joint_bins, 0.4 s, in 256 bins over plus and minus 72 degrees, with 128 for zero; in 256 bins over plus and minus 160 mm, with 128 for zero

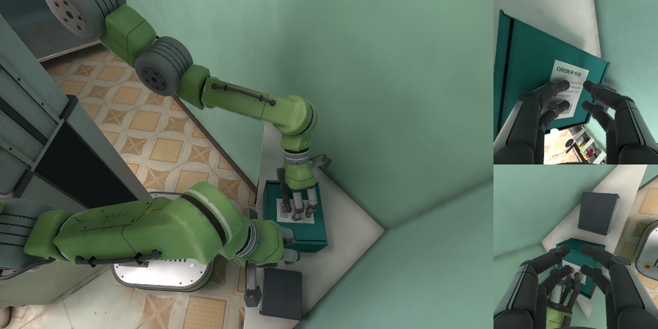R joints -2 -41 43 113 150 101 -35, 433 -175 213, 51 5 -86, -85 -9 -51, 14, tips 19 -15 147, 18 15 147, -18 15 147, -18 -15 147. L joints -18 -18 60 49 51 -85 147, 502 -50 125, 19 -51 -84, 28 -79 54, 19, tips 18 18 147, 18 -17 146, -18 -17 146, -18 18 147. Torso joints 751. Base. Camera 352 -270 701, 1 52 -85, 100 5 4

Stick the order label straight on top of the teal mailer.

128 128 128 128 128 128 128 54 128 122 128 128 134 128 128 134 128 128 122 128 128 126 131 129 129 125 130 84 128 134 128 128 119 129 128 120 127 128 134 128 128 128 128 128
